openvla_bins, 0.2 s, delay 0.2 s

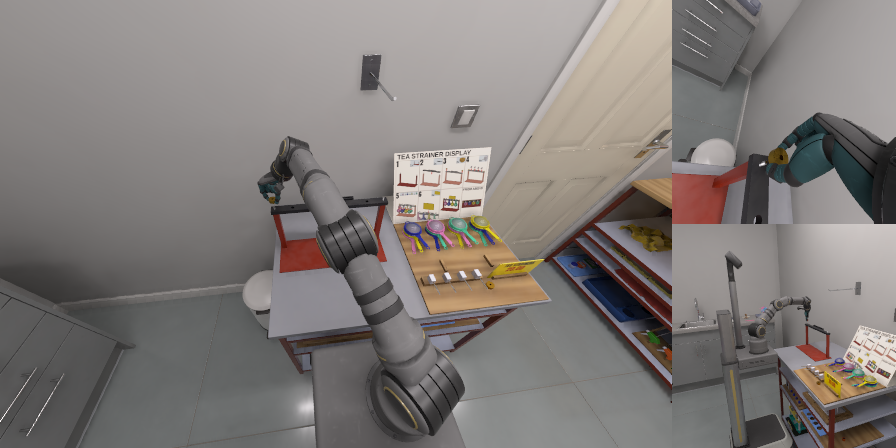R -208 -79 730, -1 68 73, -91 -31 28, 11, tips 13 23 104, 13 56 105, 5 38 53. Base. Head -8 47. Camera 1553, 0 -68 -73

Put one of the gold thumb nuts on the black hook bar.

128 131 131 129 128 128 0 128 128 128 128 127 128 128 128 128 128 128 128 128 128
